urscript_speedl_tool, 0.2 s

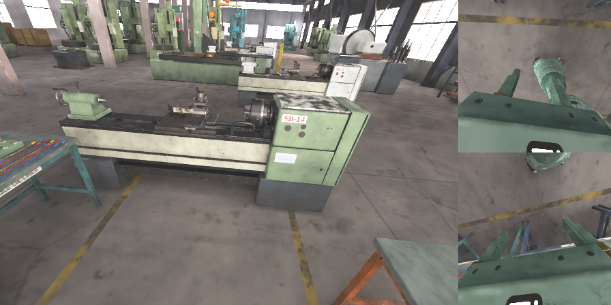R -1063 591 96, 0 100 0, -9 0 -100, 110. L -1105 567 -359, 0 100 0, 27 0 96, 58. Base. Camera 863, 3 54 84, 100 -6 0

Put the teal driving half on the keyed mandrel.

speedl(in_tool([0.000, 0.000, 0.000, 0.00, 0.00, 0.00]), a=5) # right
rq_move(0) # right
speedl(in_tool([0.000, 0.000, 0.000, 0.00, 0.00, 0.00]), a=5) # left
rq_move(120) # left
set_base([0.082, -0.004, 0.00])
